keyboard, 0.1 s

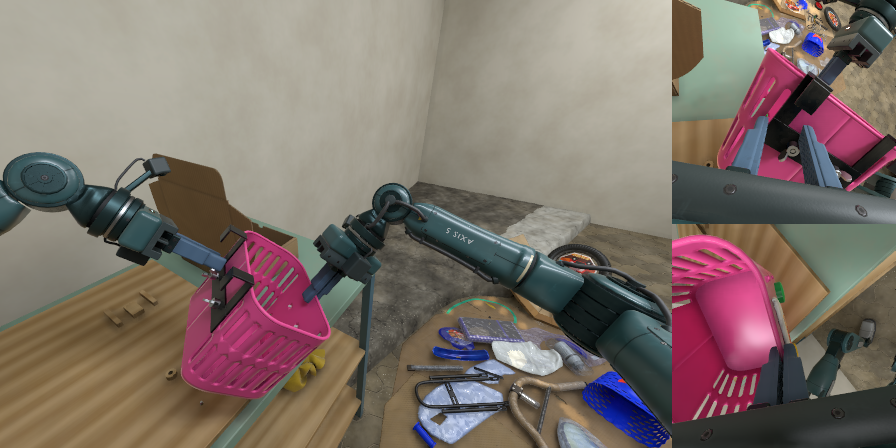R -42 337 357, -65 71 -25, 67 70 25, 2. L -195 257 353, 68 69 24, 57 -29 -77, 34. Base. Camera 501, 0 48 88, 100 0 0

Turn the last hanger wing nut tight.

R> x2 L> a2 f4 s5 k1 q1
